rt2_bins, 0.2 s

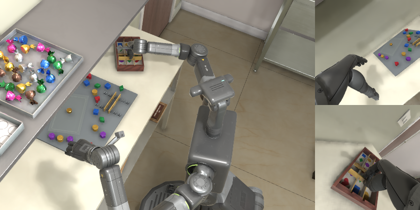R 534 -548 64, 5 -8 -100, 42 -90 9, 0, tips 14 39 124, 24 53 126, 6 52 125, -10 43 56, -22 42 51. L 495 238 267, 6 -17 -98, -94 33 -11, 96, tips 15 12 123, 21 -106 124, 4 -106 125, -13 -107 122, -28 -104 102. Base. Camera 217 907 1495, 5 -63 -77, -96 -24 13

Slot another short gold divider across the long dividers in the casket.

0 128 128 128 128 128 128 254 128 128 128 128 128 128 128 128 128 128 128 128 128 128 128 128 128 128 128 128 128 0 128 128 128 128 128 128 128 128 128 128 128 128 128 128 128 128 128 128
